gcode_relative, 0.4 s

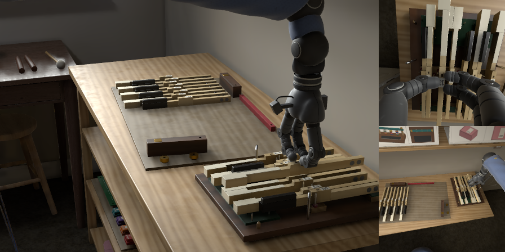R 830 -752 110, -1 1 -100, 1 100 1, 6, tips 0 -15 159, 15 13 160, -15 13 161. Base. Camera 173 -1884 714, 30 88 -37, 94 -33 -1

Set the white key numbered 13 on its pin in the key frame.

G91 G1 X1.2 Y-9.2 Z-4.9 A0.0 B0.0 C0.0 S0.0
